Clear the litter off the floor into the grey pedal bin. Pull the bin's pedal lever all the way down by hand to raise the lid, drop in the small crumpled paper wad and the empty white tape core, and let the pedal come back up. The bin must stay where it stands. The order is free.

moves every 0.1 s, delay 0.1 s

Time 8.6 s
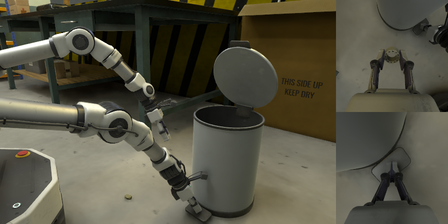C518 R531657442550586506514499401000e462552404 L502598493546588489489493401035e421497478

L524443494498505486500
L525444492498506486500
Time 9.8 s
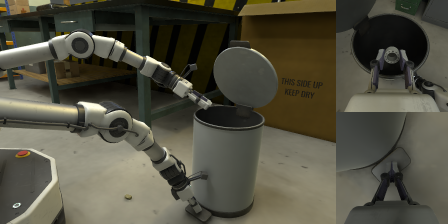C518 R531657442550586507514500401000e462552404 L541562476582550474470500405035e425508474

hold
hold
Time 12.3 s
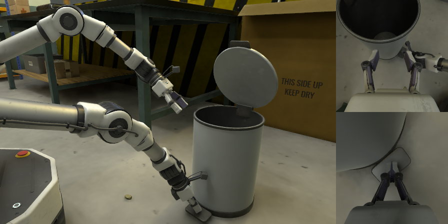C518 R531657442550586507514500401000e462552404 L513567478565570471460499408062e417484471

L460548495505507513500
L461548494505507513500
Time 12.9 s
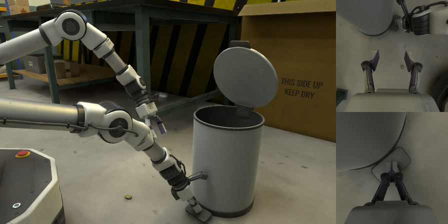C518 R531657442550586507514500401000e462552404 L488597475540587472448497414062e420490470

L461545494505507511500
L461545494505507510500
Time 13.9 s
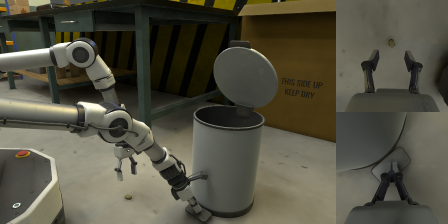C518 R531657442550586507514500401000e462552404 L458639469509598482432493427062e426513469

hold
hold
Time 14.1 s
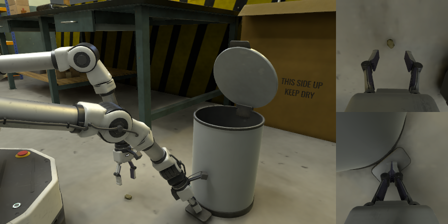C518 R531657442550586507514500401000e462552404 L457642469508598483432493427062e426515469

hold
L500500500
L500502500
L500513499
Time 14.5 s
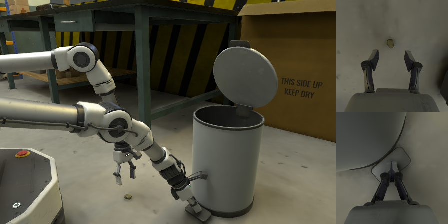C518 R531657442550586507514500401000e462552404 L457642469508598483432493427062e426516469

L500527498
L500536496
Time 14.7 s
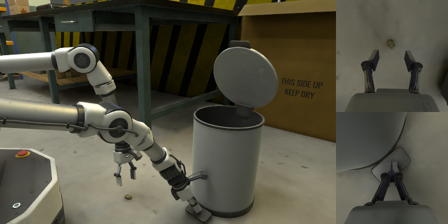C518 R531657442550586507514500401000e462552404 L458646468508598483432493427062e427520470

L500535496
L501529496
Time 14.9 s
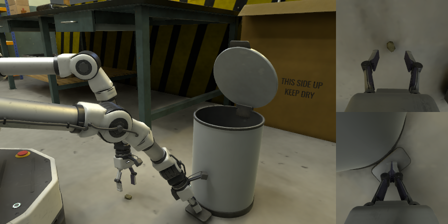C518 R531657442550586507514500401000e462552404 L458653468508598483432492427062e427528471

L501522498
L500513499
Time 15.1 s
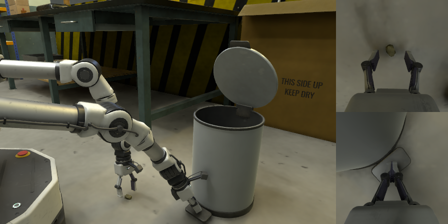C518 R531657442550586507514500401000e462552404 L458658467508598483432492427062e426530472

hold
hold
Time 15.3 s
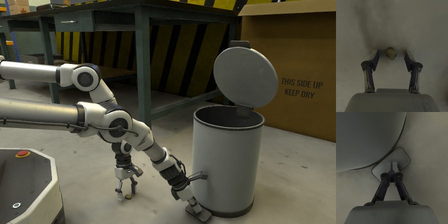C518 R531657442550586507514500401000e462552404 L458661467508598483432493427062e426534472

L500499500
hold
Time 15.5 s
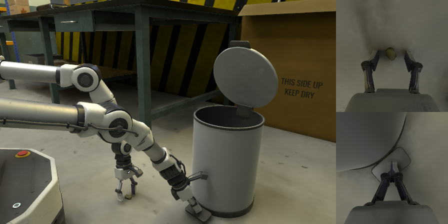C518 R531657442550586507514500401000e462552404 L458661467508598483432493427062e426534472

L500499500500500500460
L500499499500500500460
L500499500500500500460
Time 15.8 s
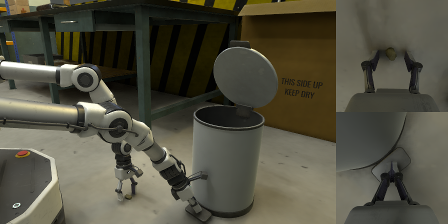C518 R531657442550586507514500401000e462552404 L458661467508598483432493427061e426534472

L499500499500500500460
R499499500 L500501500500500500490
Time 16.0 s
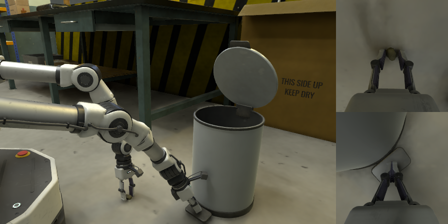C518 R531657442550586507514500401000e462552404 L458660467508598483432493427025e426533472

L499502500500500500490
L500501500500500500490
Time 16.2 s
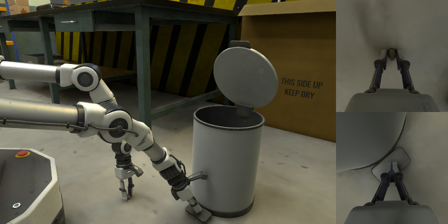C518 R531657442550586506514500401000e462552404 L458661467508598483432493427021e426533472

L500500500500500499490
L500500500500500499490
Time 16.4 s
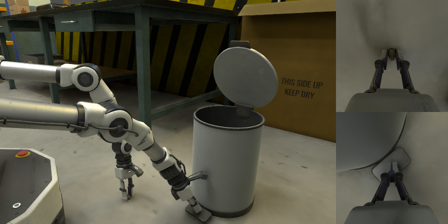C518 R531657442550586506514500401000e462552404 L458661467508598483432492427020e426534472

L500499500
L503488500
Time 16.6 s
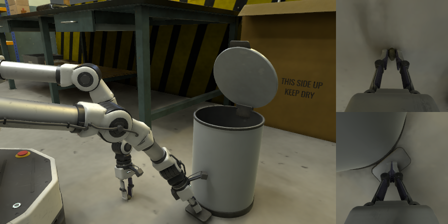C518 R531657442550586506514500401000e462552404 L458661467508598483432493427019e426533472

L506472501500499499500
L512457502498497498500
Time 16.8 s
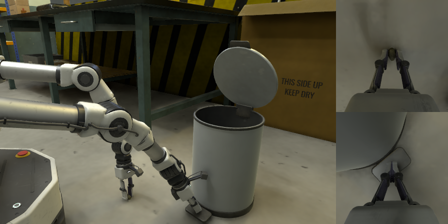C518 R531657442550586506514499401000e462552404 L459658467509598483432493427019e427529471

R499500499 L518449502497496496500
L524447502495495494500
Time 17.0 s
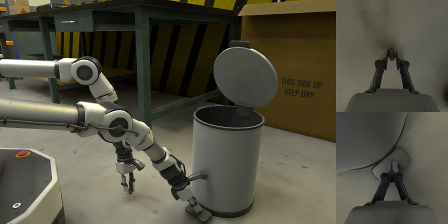C518 R531657442550586507514500401000e462552404 L462649468511598482434494425019e427521470

L527447502495494492500
L529449502494494491500
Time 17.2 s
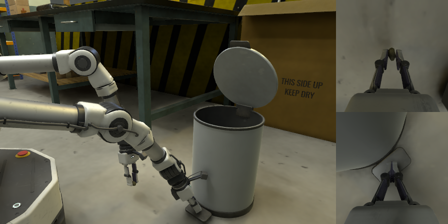C518 R531657442550586507514500401000e462552404 L467639468516597480437494423019e426512469

L531450501494494491500
L532450501494494490500
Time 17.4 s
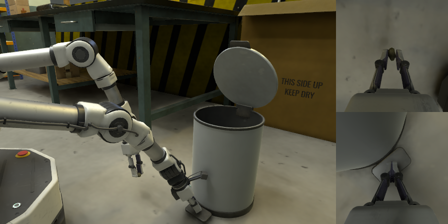C518 R531657442550586507514500401000e462552404 L473629468523595477439496421019e425506468

L532450502494494489500
L531450502494495489500
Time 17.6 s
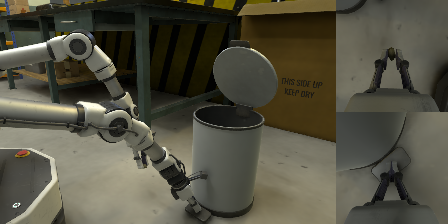C518 R531657442550586507514500401000e462552404 L477621469528593475442496419019e424503468

L531450502494495489500
L531449502494495489500
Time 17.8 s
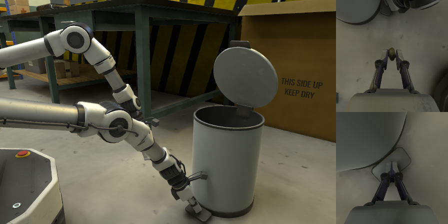C518 R531657442550586507514500401000e462552404 L485609469538588473445497416019e422495467

L530449501494495489500
L529448501494496489500
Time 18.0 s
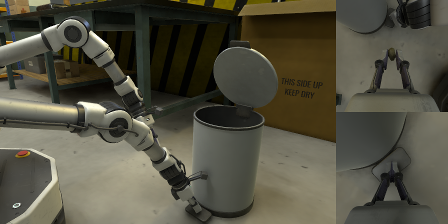C518 R531657442550586507514500401000e462552404 L490601469543585471448498415019e421492467

L528447501495496489500
L528448502495495489500
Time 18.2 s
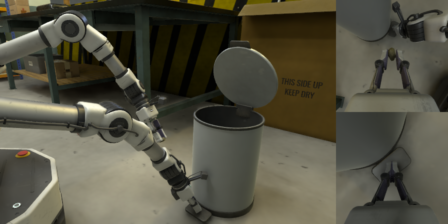C518 R531657442550586507514500401000e462552404 L496591470550581469450498413019e419488467

L530449501495495489500
L533452500495495489500
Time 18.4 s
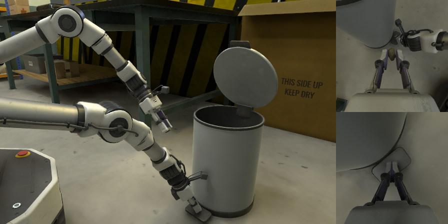C518 R531657442550586507514500401000e462552404 L501581470557576469453499412019e418484466

L537455500496494489500
L544463499496492487500
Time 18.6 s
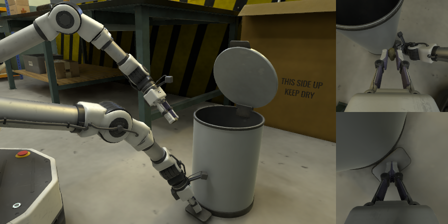C518 R531657442550586507514500401000e462552404 L508571470563571468456499410019e416482466

L550472497495491486500
L552487496495492486500
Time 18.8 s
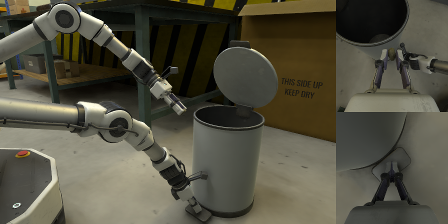C518 R531657442550586507514500401000e462552404 L516563470570565470460500408019e417483465

L551497497496493488500
L543507499497495491500
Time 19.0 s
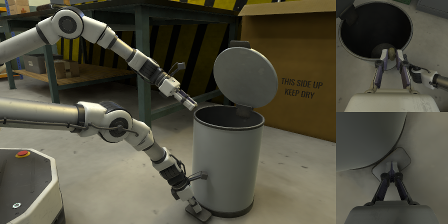C518 R531657442550586507514500401000e462552404 L529560469578556472466500406019e421492467

L533511501498496495500
L519509502
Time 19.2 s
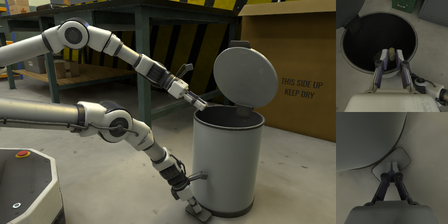C518 R531657442550586507514500401000e462552404 L538561469582551473469500405019e424501468

L507504502500499498500
L501501501
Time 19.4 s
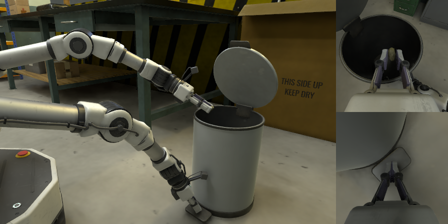C518 R531657442550587507514500401000e462551404 L541563469582550474470500405019e424504469

hold
hold
